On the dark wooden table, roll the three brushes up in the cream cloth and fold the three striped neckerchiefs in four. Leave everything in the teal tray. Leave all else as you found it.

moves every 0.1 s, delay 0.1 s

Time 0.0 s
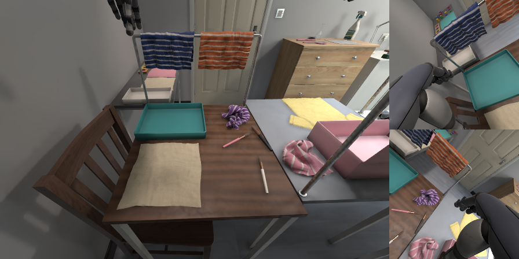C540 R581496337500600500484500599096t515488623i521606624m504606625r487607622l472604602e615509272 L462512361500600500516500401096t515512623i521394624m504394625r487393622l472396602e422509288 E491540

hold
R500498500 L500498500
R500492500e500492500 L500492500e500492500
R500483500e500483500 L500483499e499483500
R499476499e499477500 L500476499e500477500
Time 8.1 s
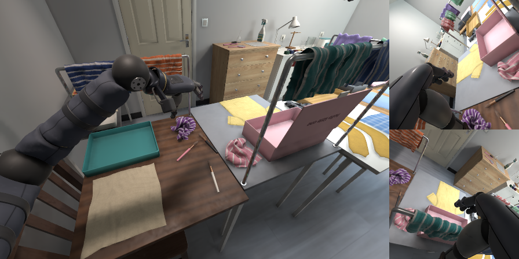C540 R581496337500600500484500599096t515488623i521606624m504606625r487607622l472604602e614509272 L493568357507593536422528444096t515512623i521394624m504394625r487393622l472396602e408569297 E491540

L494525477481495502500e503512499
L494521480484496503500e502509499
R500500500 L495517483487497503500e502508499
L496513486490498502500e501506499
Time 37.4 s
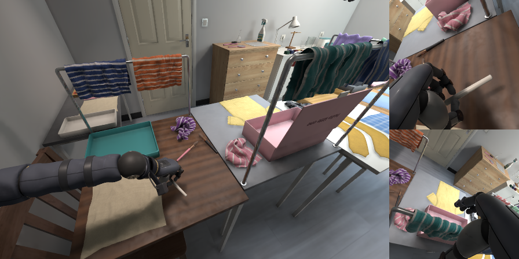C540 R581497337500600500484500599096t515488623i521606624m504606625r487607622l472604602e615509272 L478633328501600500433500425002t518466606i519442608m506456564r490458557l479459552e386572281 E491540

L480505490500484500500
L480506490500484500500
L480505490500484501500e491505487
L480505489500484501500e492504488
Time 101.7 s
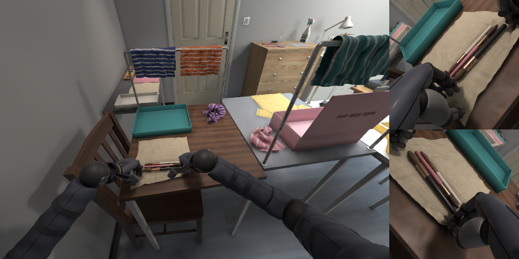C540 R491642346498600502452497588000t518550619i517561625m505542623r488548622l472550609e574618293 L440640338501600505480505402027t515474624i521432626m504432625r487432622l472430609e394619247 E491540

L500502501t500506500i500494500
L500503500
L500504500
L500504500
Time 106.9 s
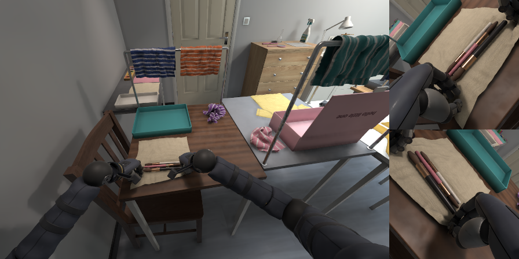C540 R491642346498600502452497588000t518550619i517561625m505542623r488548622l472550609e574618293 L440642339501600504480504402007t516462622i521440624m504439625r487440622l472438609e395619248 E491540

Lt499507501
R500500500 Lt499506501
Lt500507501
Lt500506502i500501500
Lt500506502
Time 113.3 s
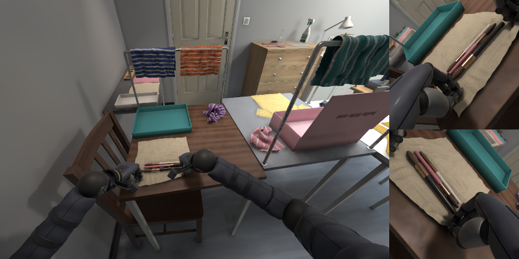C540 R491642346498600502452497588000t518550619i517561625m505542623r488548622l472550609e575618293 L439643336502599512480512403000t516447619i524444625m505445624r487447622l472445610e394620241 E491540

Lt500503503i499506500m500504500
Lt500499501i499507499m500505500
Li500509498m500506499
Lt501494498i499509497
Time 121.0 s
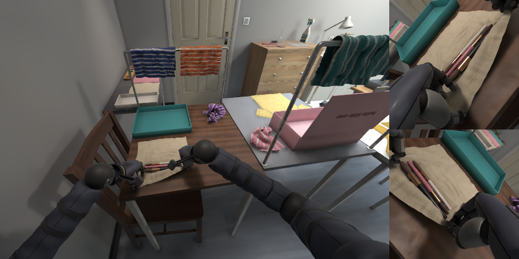C540 R491634348498600502452497588000t518550619i517561625m505542623r488548622l472550609e573615296 L442642337500600504480504402023t515480624i515427625m506457574r490460566l479461560e396620247 E491540

hold
hold
Lt500496500i500504500r500500499
Lt501487498i501513498m500500498r500500497l500500498
Lt502479495i503520495m500500497l501500497
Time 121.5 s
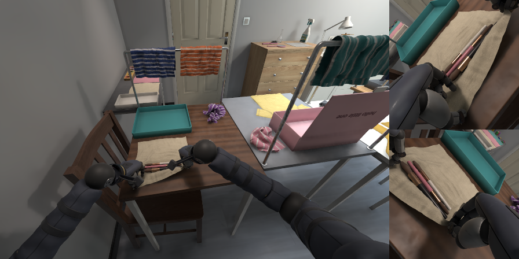C540 R491634348498600502452497588000t518550619i517561625m505542623r488548622l472550609e573615296 L442642337500600504480504402023t515480624i515428625m506457574r490460566l479461560e396620247 E491540

Lm500500497r500500497
Lt501493499i501506499m500500497r500500497l501499497
R500499500 Lt499516504i498483504m500500502r500500502l500500502
L500499500t498516504i497484504m500500502r500500502l500500502
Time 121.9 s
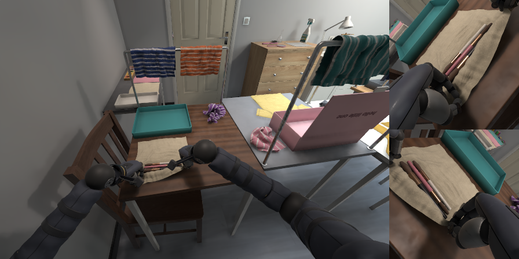C540 R491634348498600502452497588000t518550619i517561625m505542623r488548622l472550609e573615296 L442643337500600504480504402000t517461620i518446621m506457571r490460563l479460557e396620247 E491540

Lt499514503r500499503
Lt499509502m500500502r500500502l500500501
L500502500t499508501
Lt499506501i500501500
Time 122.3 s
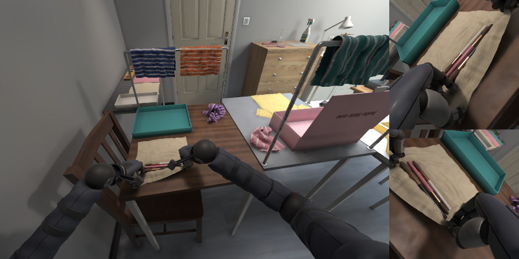C540 R491634348498600502452497588000t518550619i517561625m505542623r488548622l472550609e573615296 L442642337500600504480504402015t515474624i515431625m506457573r490460565l479461559e396620247 E491540

hold
L500502500t500496500i500504499r500500499
Lt501487498i501511498m500500497r500500498l500500498
Lt502479495i503518495r500500497
Lt500503501i500497501m500500501r500500501l500500501
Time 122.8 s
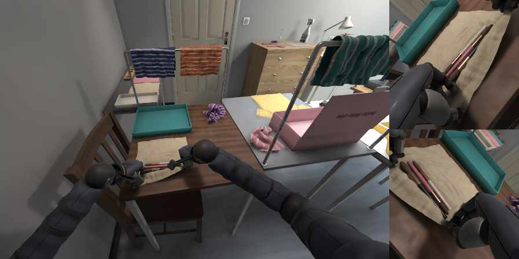C540 R491634348498600502452497588000t518550619i517561625m505542623r488548622l472550609e573615296 L442642337500600504480504402007t515469623i516438624m507457573r490460565l479461558e396620248 E491540

hold
Lt499514503i498488503
Lt499511502
Lt500509501
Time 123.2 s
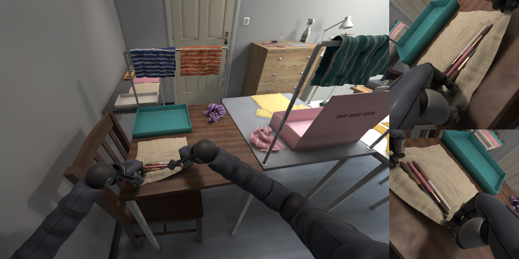C540 R491634348498600502452497588000t518550619i517561625m505542623r488548622l472550609e573615296 L442642337500600504480504402011t515471624i515432625m507457574r490460566l479461560e396620247 E491540

Lt500508501
L500500500
Lt500506501
hold
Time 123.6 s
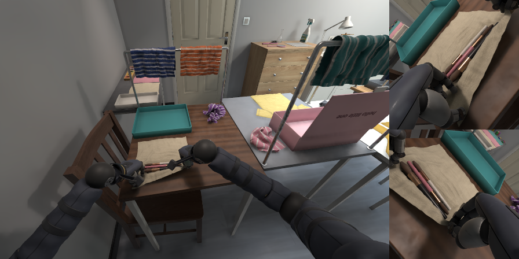C540 R491634348498600502452497588000t518550619i517561625m505542623r488548622l472550609e573615296 L442642337500600504480504402018t515477625i515432625m507457574r490460566l479461560e396620248 E491540

Lt500503500
Lt500502500
L500497499t500498500
L501490498501501500500t500494499i500504499
L501484498501502499500m500500499r500500499
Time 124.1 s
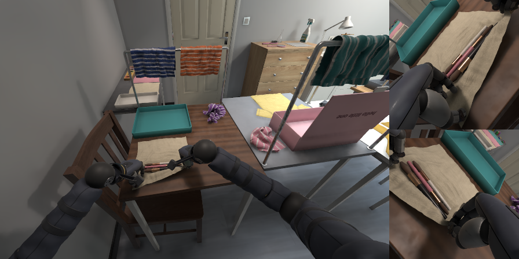C540 R491634348498600502452497588000t518550619i517561625m505542623r488548622l472550609e573615296 L442641337500600504480504402018t515477625i515432625m507457574r490460566l479461560e396620248 E491540

L501482497501503499500t500497500i500501500
L501485498t500502500i500496500m499500500
L501492499t500504501i500495501m500500501r500500501
Lt500503500r500500501
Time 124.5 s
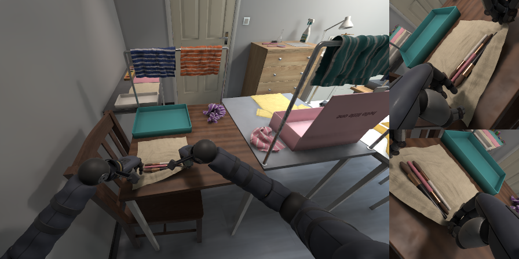C540 R491634348498600502452497588000t518550619i517561625m505542623r488548622l472550609e573615296 L443634336501600505477505403015t515474624i515433625m506457574r490460566l479461560e394618249 E491540

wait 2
Lt500501500i500498500
Lt500508502i500490502m499499506r500500503
Lt500520502i501481502m498490530r499501520l502504511
Lt500529500i502472499m497462547r496476549l500493536
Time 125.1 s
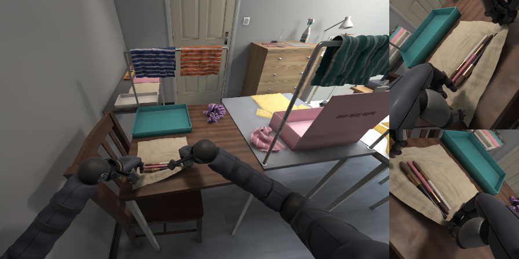C540 R491634348498600502452497588000t518550619i517561625m505542623r488548622l472550609e573615296 L443634336501600505477505403022t515478625i515427626m506457576r490460567l479461560e394618249 E491540

Lt500527497i504475497m498447542r496443551l495462547
Li505484497m499450521r498440532l491434530
Lm500471504r500459507l493448509
Lm500486499r501483498l498473495
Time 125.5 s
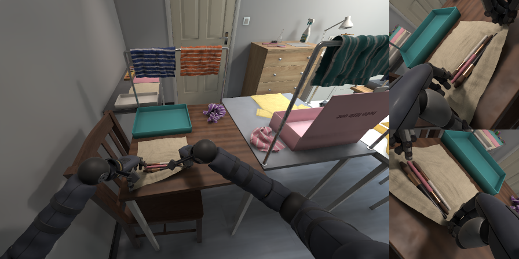C540 R491634348498600502452497588000t518550619i517561625m505542623r488548622l472550609e573615296 L443634336501600505477505403092t515509624i519396625m504408626r486413623l475427609e394618249 E491540

Lr500490499l500489495
R500500500500499500500 L502500499t501498501i500503501m501501499r500497499l501497499
R500500500500496500500 L505499499501501500500l500498499
R500500500500494500500 L508499499502501500500t500496501i500505501m500505500r500505500l500502501
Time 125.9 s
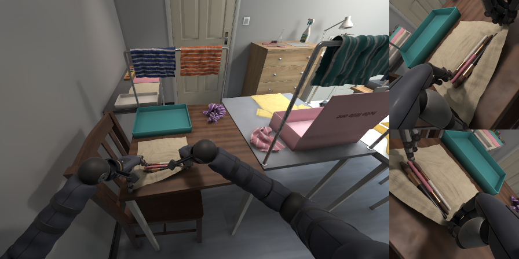C540 R491634348498600502452497588000t518550619i517561625m505542623r488548622l472550609e573615296 L443634336501600505477505403096t515511623i521395625m504395625r487395622l472397603e394618249 E491540

R500499500500494500500 L510499498t500496501i500502500m500501500l500502501
R501499500500494500500 L510499498502500499500t500485503i500508502m500505501r500506500l500504502
R501500500500493500500 L509499498502501499500t500495500i500504500m500505500
R500500500500493500500 L509499498t500491501i500505501m500503500r500504500l500502501
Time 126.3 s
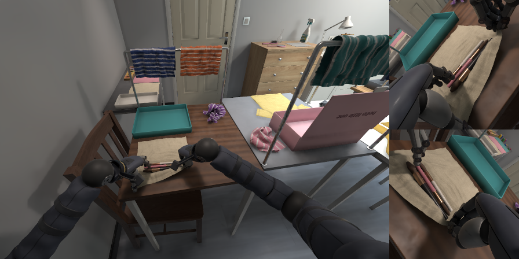C540 R491634348498600502444497583000t518550619i517561625m505542623r488548622l472550609e575614297 L447634336502600508476508403090t515505625i521400626m504399625r487400622l473402606e396619249 E491540

R500500500500494500500 L509498498501501500500t500505499i500498499m500501500r500503500l500502501
R500500500500494501500 L509498498502501500500t500500499i500501499m500505500r500506500l500504502
R500500500500493501500 L509499498t500501499i500506499m500505500
R500500500500493500500 L510499498502500499500t500492499i500510500m500511500r500506500l500504502
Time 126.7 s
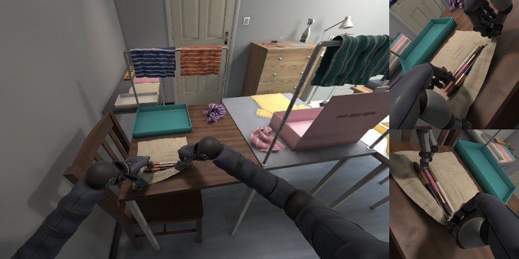C540 R491634348498600502436497577000t518550619i517561625m505542623r488548622l472550609e577613297 L451633335502599510475510404083t515501625i521404626m504403625r487406621l473406607e398620249 E491540

R500500500500494500500 L510499499t500492500i500504500m500505500r500506500l500503501
R500500499500494500500 L509499499501501500500t500491500i500504500m500505500r500505500l500504501
R500499500500493500500 L509499498502501500500t500497500i500503500m500505500r500505500l500504500
R500499500500493500500 L509499498502501499500t500498500i500509500r500505500l500502500
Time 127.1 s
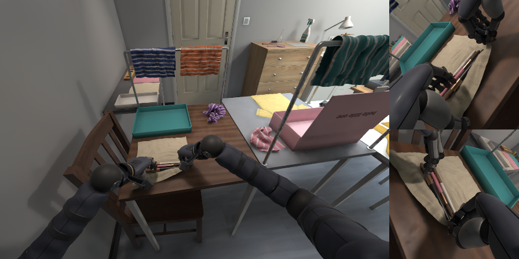C540 R491634348498600502429497570000t518550619i517561625m505542623r488548622l472550609e578612298 L455633334503599512474513404066t515493625i521412626m504412625r487413621l473412610e400622250 E491540

R500500500500494500500 L509499498t500498500i500504500m500505500r500505500l499499499
R500500500500494500500 L509498498501501500500t500491500i500504500m500505500r500505500l499504498
R501500500500493500500 L510498499502501500500i500505500m500505500r500505500
R501500500500493500500 L510499499t500490500m500505500r500505500l499504498
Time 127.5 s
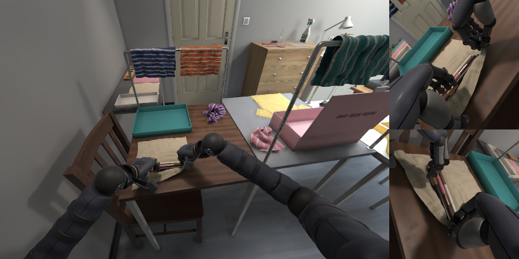C540 R491634348498600502422497563000t518550619i517561625m505542623r488548622l472550609e579611298 L459632334504599514473515405055t515489625i521418626m504418626r487419621l473418611e402623250 E491540

R500500500500494500500 L509499498502501499500t500496500i500505500m500505500r500505500
R499500500500495500500 L507499498t500496500i500506500m500505500r500505500l500504500
Lt500495499i500504500m500502500
Rl500499500 L501500500t501482496i500510498m500505499
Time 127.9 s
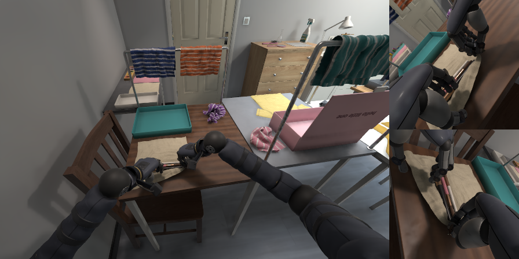C540 R491634348498600502417497556000t518550619i516561625m505542623r488548622l472550609e580610299 L463632333505598517472518406040t516480625i521425626m504425626r487425621l472422609e403624250 E491540

Lt499500500i500501500m500502500
Li500499500
L502501500503498500500t499508501i500497500m500501500r500501500l500501500
L507502500508495499500t500503500
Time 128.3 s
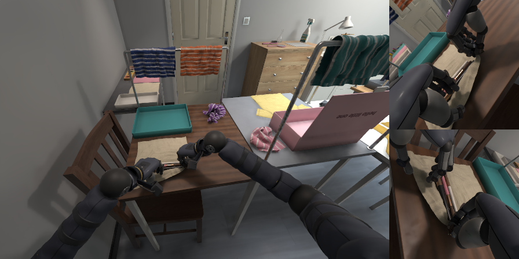C540 R491634348498600501417497555000t518550619i516561625m505542623r488548622l472550609e580610299 L463632333505598517472518406031t515475624i521429625m504428625r487427621l473425609e404624250 E491540

L511504499513492498500t501498500i500501500m500501500r500502500l500502500
L512504499515491498500t501491499i500504500m500502500
L511504499515492498500t500499500i500499500m499500500r500502500l500502500
L511504500514492498500t501489498i500505499m500504499r500502500
